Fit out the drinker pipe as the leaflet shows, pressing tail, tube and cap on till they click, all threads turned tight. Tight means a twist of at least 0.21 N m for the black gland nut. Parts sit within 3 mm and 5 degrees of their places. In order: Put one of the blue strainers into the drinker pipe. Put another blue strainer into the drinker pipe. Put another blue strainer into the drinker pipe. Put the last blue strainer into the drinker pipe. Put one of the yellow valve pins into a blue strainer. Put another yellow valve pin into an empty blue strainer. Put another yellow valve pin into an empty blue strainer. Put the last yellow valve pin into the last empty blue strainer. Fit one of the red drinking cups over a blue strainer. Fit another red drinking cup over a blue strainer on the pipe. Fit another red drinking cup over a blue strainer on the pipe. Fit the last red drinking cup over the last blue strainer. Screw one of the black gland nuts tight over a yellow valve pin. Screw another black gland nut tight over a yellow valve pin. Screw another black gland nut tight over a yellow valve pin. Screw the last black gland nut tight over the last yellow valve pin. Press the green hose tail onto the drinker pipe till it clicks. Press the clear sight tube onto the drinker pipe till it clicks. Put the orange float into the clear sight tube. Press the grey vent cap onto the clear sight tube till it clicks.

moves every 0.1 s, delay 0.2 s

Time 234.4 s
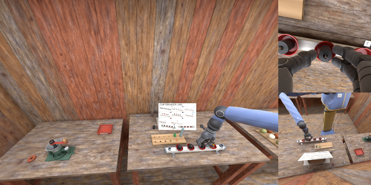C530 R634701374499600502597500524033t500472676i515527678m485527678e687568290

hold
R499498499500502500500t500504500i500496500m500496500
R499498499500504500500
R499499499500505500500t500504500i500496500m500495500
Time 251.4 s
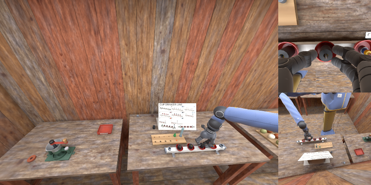C530 R633701374500600502600500498031t500473677i515526678m485526678e687568290

R499498499500513500500t500500499i500496501m500499500
R499498499500521500500i500496500
R499499500500533500500t500506498m500495498
R499499500500543499500t500517494i500490496m500486495
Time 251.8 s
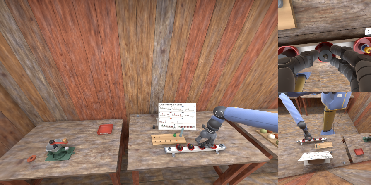C530 R634701374500600502599500486023t500476677i515522678m485522679e687569291

R499498499500548499500t500526489i500482492m500478491
R500498499501549500500t500528487i500479491m500475490
R500498499501549500500
R500497499500549500500
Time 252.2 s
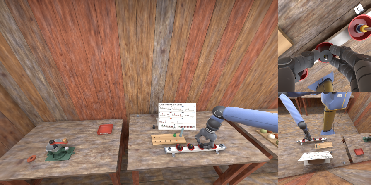C530 R634702375501600502575500434019t500479676i515520678m485521678e687570291

R500497499500550500500
R499497499500549499500
R499497499500549499500
R499497499500549500500
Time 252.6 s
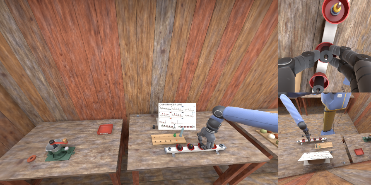C530 R634702375501600501512501401018t500480676i515519677m485521678e686570291

R499497498500549500500
R499497498500549500500
R499497499500548500500
R499497499500549500500
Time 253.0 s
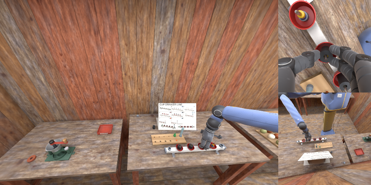C530 R635702374502600499436501424018t500480676i515519677m485521678e686571292

R499497499501549500500
R499497499501549500500
R499497499500549500500
R499497499500549500500
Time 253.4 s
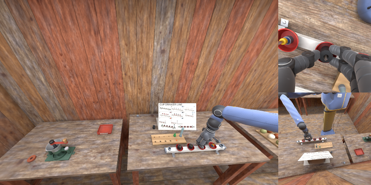C530 R635702374501600499401501485018t500480676i515519677m485521678e686571292

R498497500500549500500
R499497500500547500500
R499497500501543500500
R499497500501535499500
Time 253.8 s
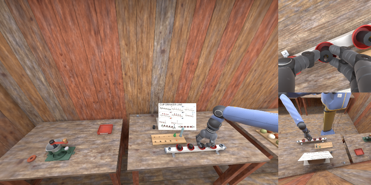C530 R635702373499600498416501554018t500480676i515519677m485521678e687570291

R499497500500520500500
hold
hold
R500497500501519499500
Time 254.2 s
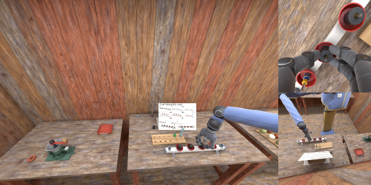C530 R634702373499600498445501584018t500480676i515519677m485521678e687570291

R500497499501539499500
R501497499500533500500
R501497499500515500500
hold
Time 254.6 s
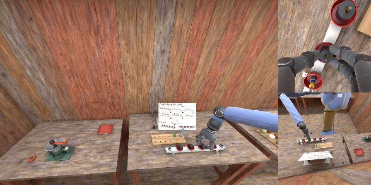C530 R634702373499600499477500597018t500480676i515519677m485521678e687569291

hold
R501497499500519500500
R501497498500539500500
R501497498501534499500
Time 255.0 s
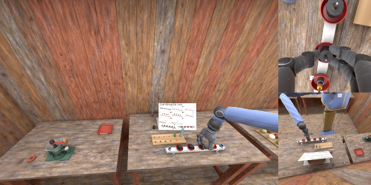C530 R634702373498600499483501599018t500480676i515519677m485521678e687569291

R501497498500515499500
hold
R502497498500500500500
hold
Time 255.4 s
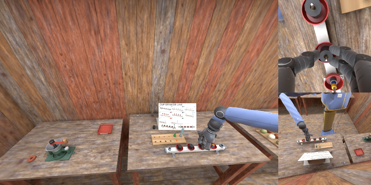C530 R634702373498600500524501597018t500480676i515519677m485521678e687569290

Rt500524489i500483493m500478491
R502496498500498499500t500511496i500492498m500490497
R502496498500496499500t500499500i500501500m500501500
R502496498500487500500t500498500i500501500m500502500
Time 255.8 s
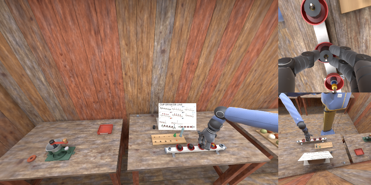C530 R634702373498600500524500597018t500480676i515519677m485521678e687568290

R502497498500475500500t500498500i500502500m500503500
R502497499500464500500t500497499i500503499m500503499
R500498500500457500500t500496500i500504499m500504500
R499498500500454500500t500496500i500503499m500503500
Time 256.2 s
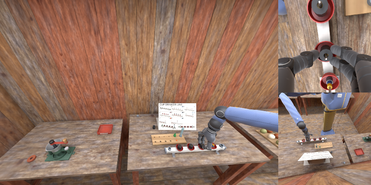C530 R634702373498600500505500600024t500477676i515523678m485523678e687568290

R499498501500454500500
R499498501500454500500
R499498500500453500500
R499498500500453500500t500499501
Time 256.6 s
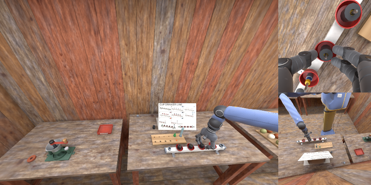C530 R635701374499600499443500582031t500473676i515527678m485526678e687569291

R499499500500454500500
R498499500500454500500
R498498500501454500500i500500501
R497498500501458500500
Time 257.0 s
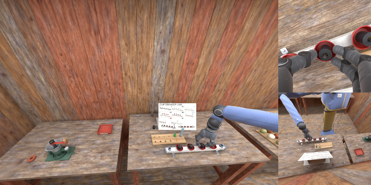C530 R635701374500600498404500527033t500472677i515527678m485527678e686571292

R498498499500464500500
R498499499500477500500
R499499499500490499500
hold
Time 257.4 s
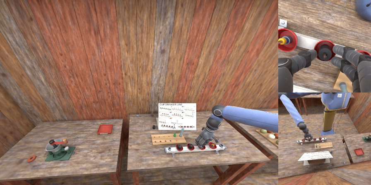C530 R634701375501600499408500461033t500471677i515528678m485527678e686572292

R499498499
hold
hold
R500498498500502500500t500506500i500494500m500495500
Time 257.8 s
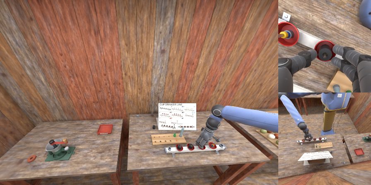C530 R634701375502600499409501458033t500471677i515528678m485527678e686572292

R500499496500504500500
R500499496500505500500t500506500i500494500m500495500
R499498498500506500500t500501500i500494500m500495500
R499498499500512500500i500494500m500495500
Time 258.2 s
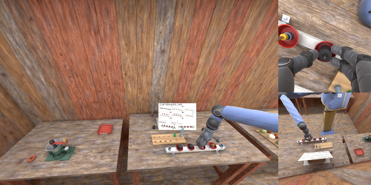C530 R634702374502600499408501461025t500475677i515523679m485523678e686572292

R499499498501521500500t500503499i500498499m500499499
R499498498501531500500t500514495i500492497m500493497
R499498498500539500500t500524490i500485494m500485494
R499498498500542500500t500531486i500479491m500478491
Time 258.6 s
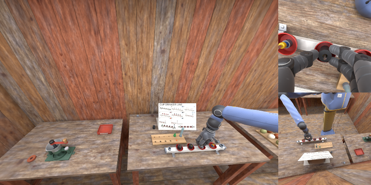C530 R634702374501600499400501491021t500477677i515519678m485521678e687571292

R499498498500543500500t500529486
R498498498500543500500i500479491m500477491
R498497498500542500500
R498497498500538500500
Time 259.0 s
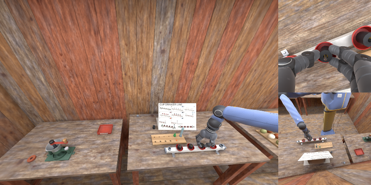C530 R634702373500600498414501552018t500479676i515518678m485520678e687570291

R498498498500531500500
R499497499501518500500
R499497499
R499497499500501500500
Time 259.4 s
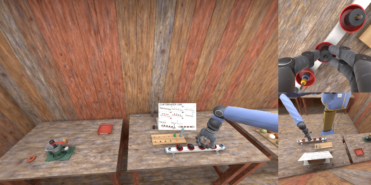C530 R634702373499600499445500583018t500479676i515518678m485520678e687569291

hold
hold
R499497498500520500500
R499497498500540499500
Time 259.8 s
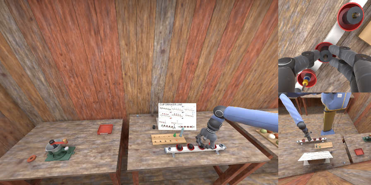C530 R634702373499600499445500584018t500479676i515518678m485520678e687570291

R499497498500534499500
R499497498500515500500
hold
hold
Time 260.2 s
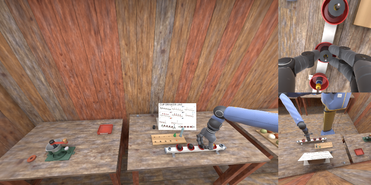C530 R634702373499600499482500598018t500479676i515518678m485521678e687569290

R500498498500521500500
R500498498500541500500
R501497498500535499500i500481492m500473489
R502498498500516500500t500525488m500471488
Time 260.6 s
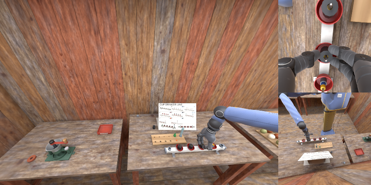C530 R633702373498600500510500599016t500481675i515515677m485523679e687568290

R503498498500505500500
hold
Rt500522491i500487494m500472489
Rt500510496i500494497m500487496
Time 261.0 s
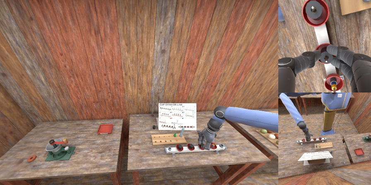C530 R633702373498600500523501597015t500481675i515514677m485524679e688568290

R503497498t500499500i500501500m500500501
Rt500498500i500502500m500502500
R503497498t500497500i500503500m500502500
R503493498t500497500i500502499m500503499
R501488498t500490500i500511499m500508499
R499481498500497500500t500488501i500516499
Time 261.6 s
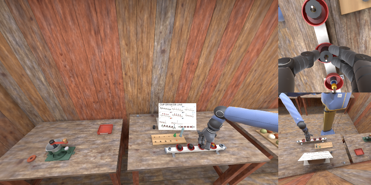C530 R634701373498600500524500597022t500478676i515519678m485526680e687568290

R497475499500492500500
R490471503500485499500i500507501
R479471508500477500500i500501500
R465479515500468500500
